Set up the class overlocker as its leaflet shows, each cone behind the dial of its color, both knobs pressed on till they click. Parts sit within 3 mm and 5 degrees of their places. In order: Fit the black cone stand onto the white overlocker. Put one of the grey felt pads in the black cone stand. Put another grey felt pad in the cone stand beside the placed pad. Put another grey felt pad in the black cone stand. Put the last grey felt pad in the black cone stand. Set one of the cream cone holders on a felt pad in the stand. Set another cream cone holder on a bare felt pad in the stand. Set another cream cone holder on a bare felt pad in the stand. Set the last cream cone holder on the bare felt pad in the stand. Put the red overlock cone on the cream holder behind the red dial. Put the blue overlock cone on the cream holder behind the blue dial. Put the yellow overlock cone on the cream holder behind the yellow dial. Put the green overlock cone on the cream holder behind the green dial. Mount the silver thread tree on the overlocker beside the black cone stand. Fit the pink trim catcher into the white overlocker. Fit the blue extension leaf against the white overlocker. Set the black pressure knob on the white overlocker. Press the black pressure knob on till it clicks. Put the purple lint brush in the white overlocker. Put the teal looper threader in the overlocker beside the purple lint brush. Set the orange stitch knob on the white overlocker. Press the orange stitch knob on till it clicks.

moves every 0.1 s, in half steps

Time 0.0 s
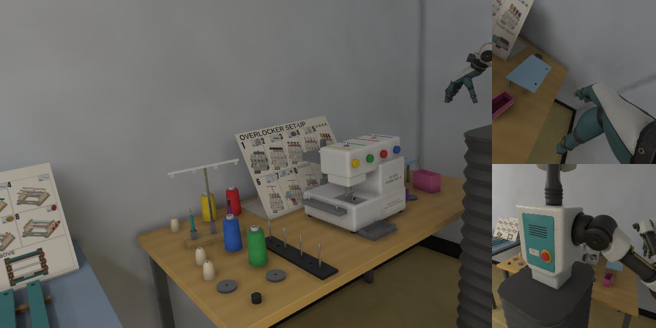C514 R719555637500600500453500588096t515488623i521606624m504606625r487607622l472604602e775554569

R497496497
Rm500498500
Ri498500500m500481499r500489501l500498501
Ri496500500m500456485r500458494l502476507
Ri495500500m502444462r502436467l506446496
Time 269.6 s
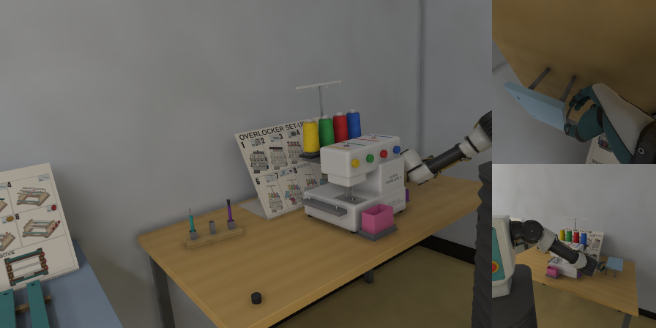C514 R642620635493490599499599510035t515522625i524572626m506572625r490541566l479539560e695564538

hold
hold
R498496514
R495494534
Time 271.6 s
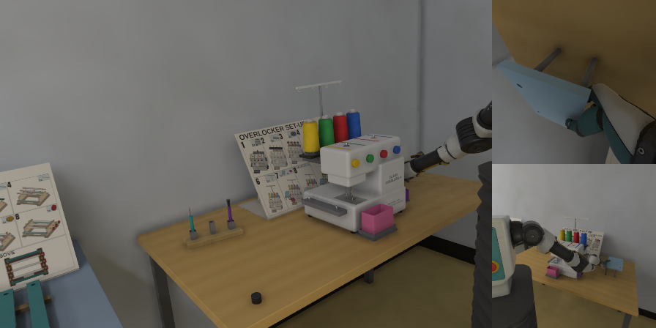C514 R641619654493488599499599512013t515532625i524560626m507560626r490540566l479539559e675570538

Rt503523491i497487495m499490495r500500497l500500497
Rt504532485i497483494m499486492
Rt504530486r500500497
R500494497500500500500t504530486i497483493r500500497l501500498
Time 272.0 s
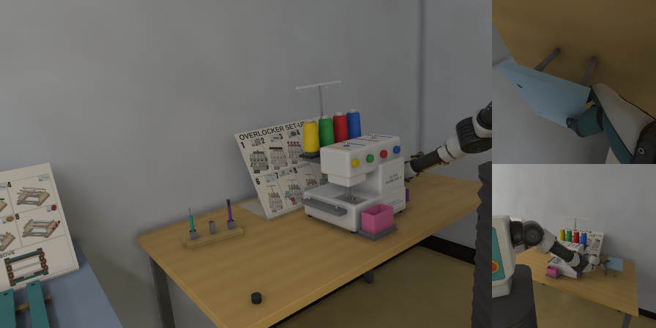C514 R641619654493488599499599511009t515535624i524559625m507559625r490540563l479539557e675570538

Rm498486493l501501498
Rr500500497l501501498
Rr500500497l500500498
hold
Rr500501497l500500498
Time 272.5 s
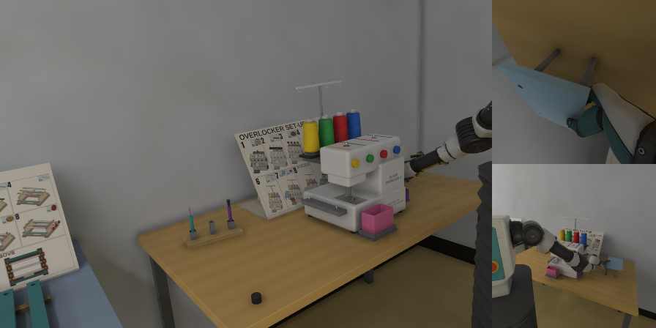C514 R641619654493489599499599511009t514535624i522559625m505559625r490540559l479540554e674570538

R500492494
hold
R501492496r499501498l500501499
hold
hold
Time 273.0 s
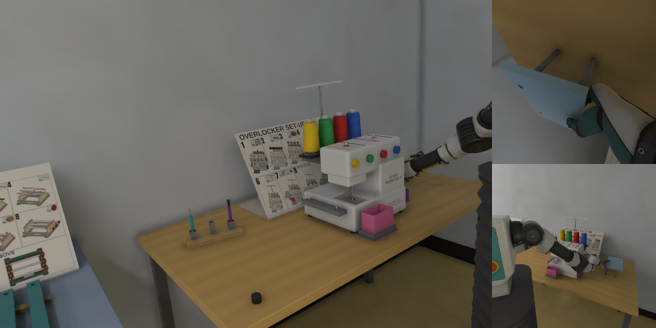C514 R641619654493489599499599511009t514535624i522559625m505559625r490542556l478541552e675570538

Rt504530486r500502499l500501499
R501484496
R501468496
R501458499497502506500
R503460503495508514500
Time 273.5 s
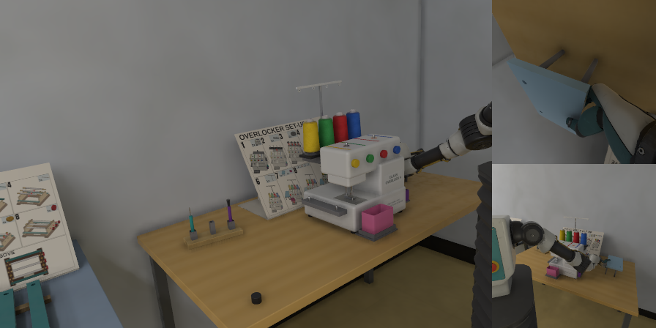C514 R641615654494489599498599510009t516535624i522560626m505558625r490543556l478542551e679567540

R506460511491514524500
R515454522488520530500t501529487i498481493
R524436539487520531500
R534422549485520533500
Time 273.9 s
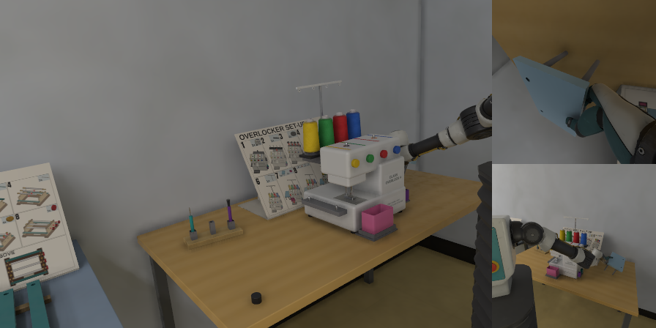C514 R644608659506497600480598504009t516535624i522561626m504558625r490543556l478542551e681560544

R537404557485520530500
R535392556488518527500
R530390550491516521500t499529487i499480492
R524392539492514517500
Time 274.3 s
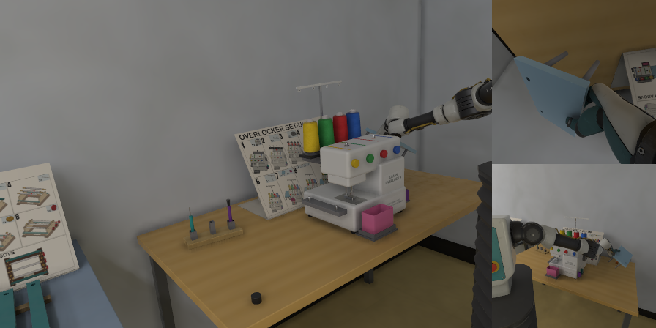C514 R651590671518508598462593499009t516535624i522561626m504558625r490543556l478542551e680545552

R516396529492514514500
R510406518493510510500
R503420508496508507500
R500426503497506506500
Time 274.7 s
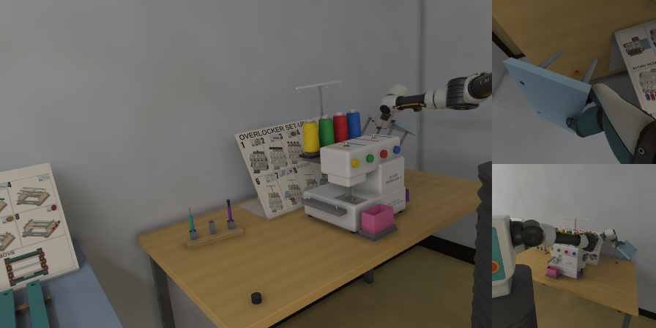C514 R653573677524515596455589498009t515535624i525559626m505558625r490543556l478542551e673538555

R494426497497508503500
R493422493497508503500
R484418488497508503500
R478410479499508501500
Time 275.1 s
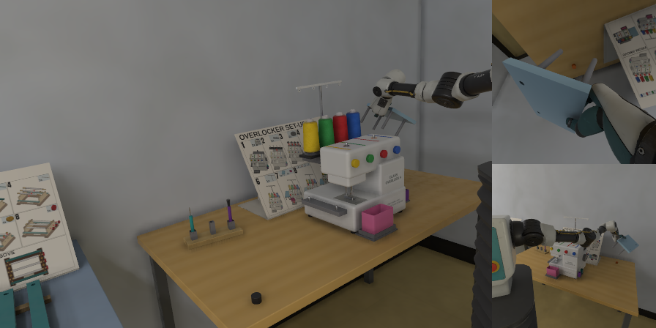C514 R652559677528518594452588498009t515535624i525559626m505558625r490543556l478542551e664534556

R470406471497508500500
R461400463497508497500
R451396453497508497500
R441400441498510493500
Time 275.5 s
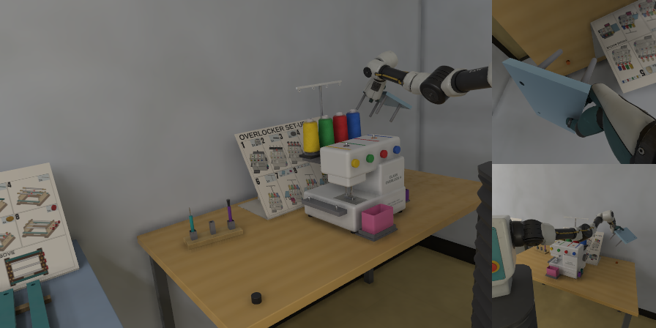C514 R644541672533521592452588497009t515535624i525559626m505558625r490543556l478542551e655529556

R436402434500510492500t499530486m501487494
R432414430500510489500
R430420428500508489500
R425428423500508486500
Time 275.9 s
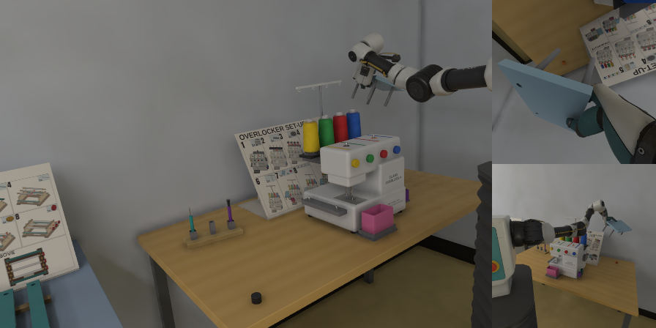C514 R631524660540519590458591499009t515535624i525559626m507559625r490543556l478542551e642527553

R424432420501510484500
R423438418502510483500
R423442416504508482500
R421448414504508479500
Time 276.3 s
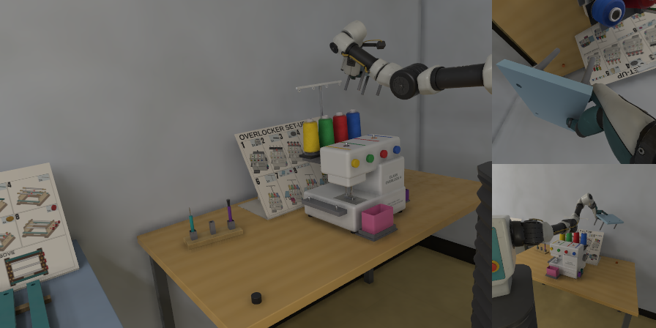C514 R616512645546514587468595502009t515535624i525559626m507559625r490543556l478542551e626523546

R421452411506508476500
R423456413509508470500
R426462416512508467500
R440472429515504464500
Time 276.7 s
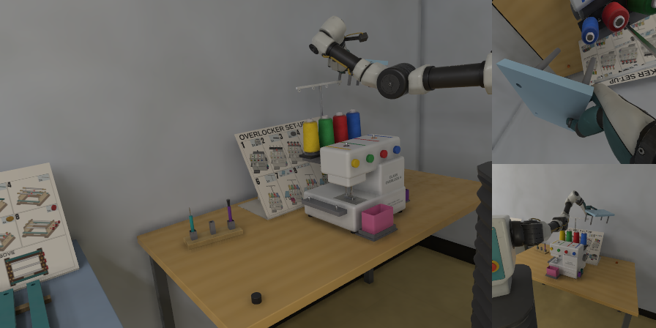C514 R600503629552501585486599508009t515535624i525559626m507559625r490543556l478542551e613521536

R459480447515500467500
R481490471512498473500
R495494487509498481500
R503496494
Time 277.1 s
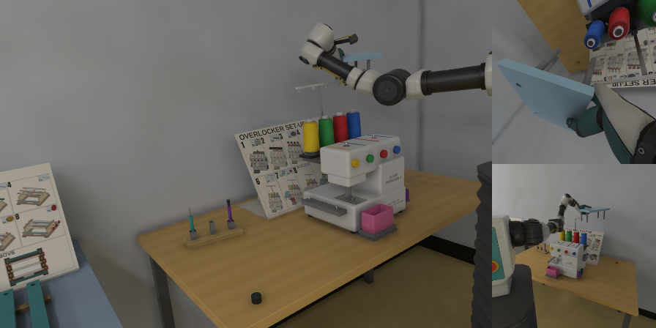C514 R594501622550484585504599516009t514535624i525559626m507559625r490543556l478542551e609526532

R504496496501500496500
Rt501529487
hold
hold
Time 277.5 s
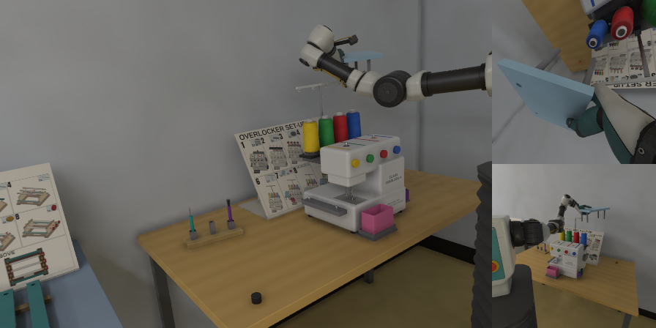C514 R594501622550483585505599516009t515535624i525559626m507559625r490543556l478542551e609527532

hold
hold
R506496497
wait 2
R504496496
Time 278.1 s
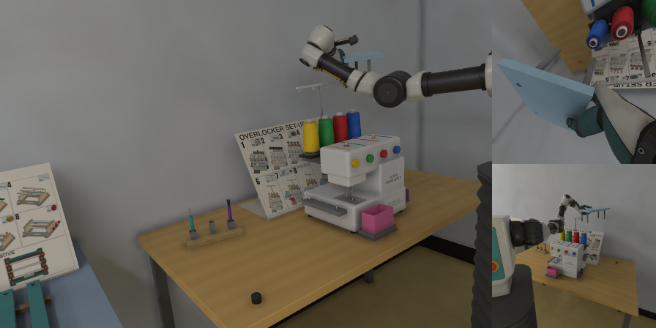C514 R595501622550483585505599516009t515535624i525559626m507559625r490543556l478542551e609527532

hold
Rt502530487m498486493
B502501501
B506505503
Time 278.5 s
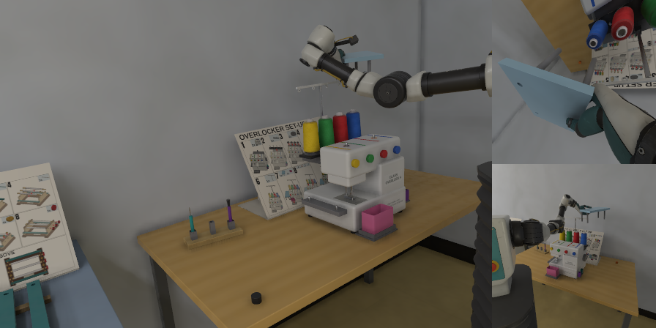C514 R595501622550483585505599516009t515535624i525559626m506559625r490543556l478542551e609527532

B513510507
B520515511
B527520515
B532525518
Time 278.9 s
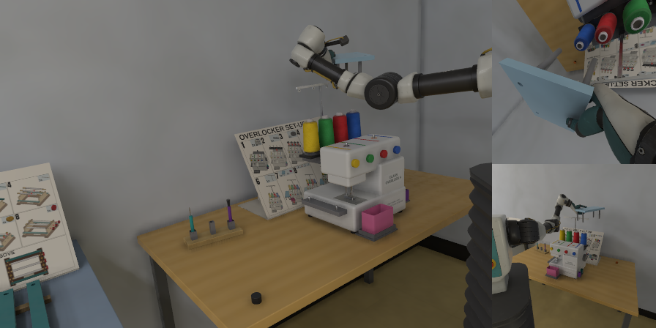C514 R581501616548483586505599516009t515535624i525559626m505559625r490543556l478542551e597527526

B538530520
B542533523
B545536525
B547537526
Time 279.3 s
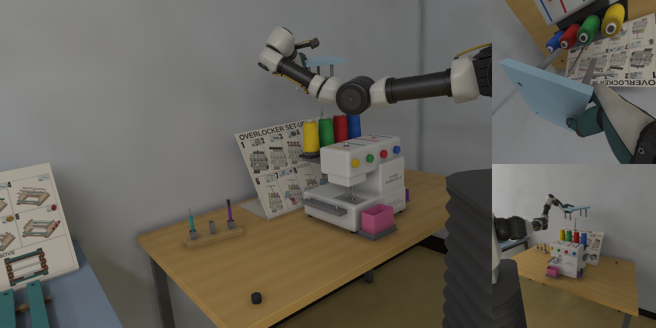C514 R550501600542483589504599517009t515535624i525559626m505559625r490543556l478542551e572527511

B548538526
B548538527
B547537526
B545536525
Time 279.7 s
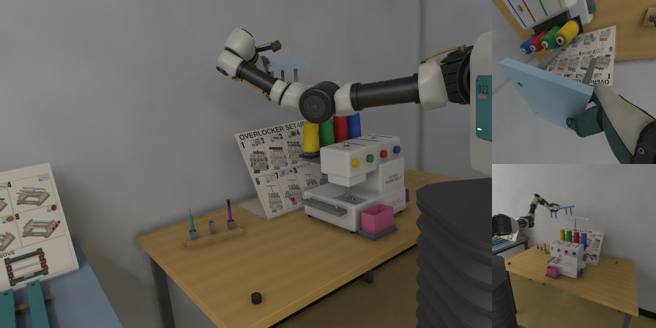C514 R515501579535483592502599517009t515535624i525559626m505559625r490543556l478542551e544527493

B542533523
B538530521
B534526518
B527521515
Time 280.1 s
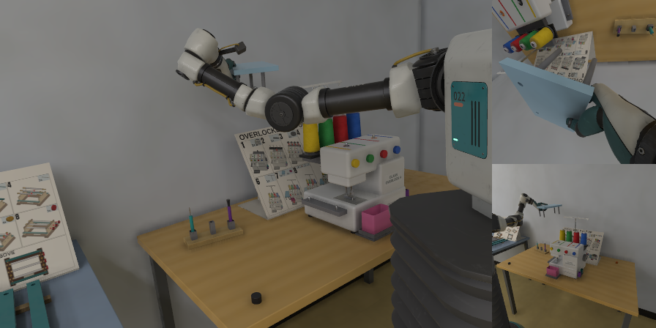C514 R487501560529483594502599517009t515535624i525559626m505559625r490543556l478542551e523527476

Rt502530486i495481492m500486492 B521516512
B515511508
B508506504
hold
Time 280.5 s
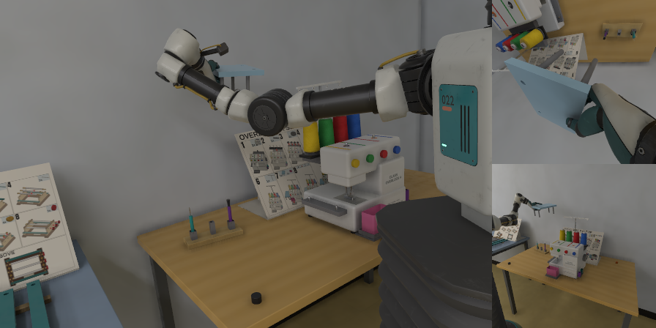C514 R477501552527483595501599517009t515535624i523559626m506558624r490543556l478542551e514527469

hold
hold
hold
hold
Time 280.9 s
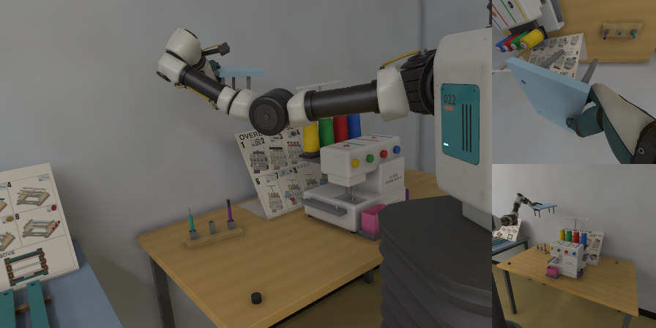C514 R478501553527483595501599517009t515535624i523559626m506558624r490543556l478542551e514527469

R504512493t501530486m500487494
R513534495500498500500
R524566495500496500500
R528586494501494501500
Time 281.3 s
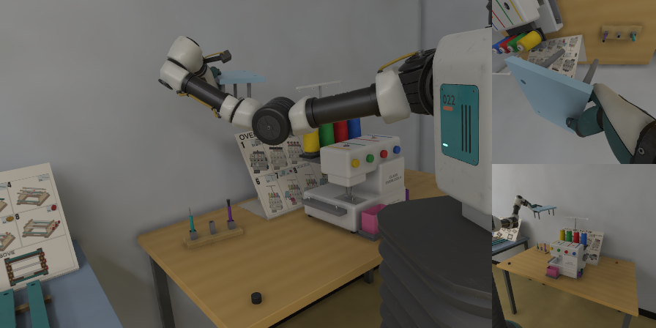C514 R478508551526484595500599517009t515535624i523559626m507559625r490543556l478542551e516535470

R534602491500494500500
R536606488500494500500
R541606483501494499500
R542602485501494499500
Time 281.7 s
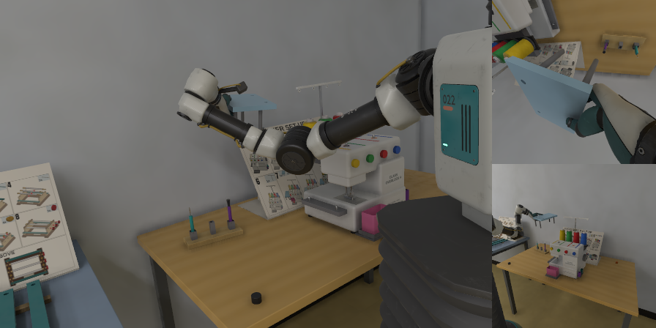C514 R485529550521483596499598517009t515535624i523559626m507558625r490543556l478542551e530556476

R545602485499494499500
R548600485499494499500
R549600483499494499500
R552600483500494500500
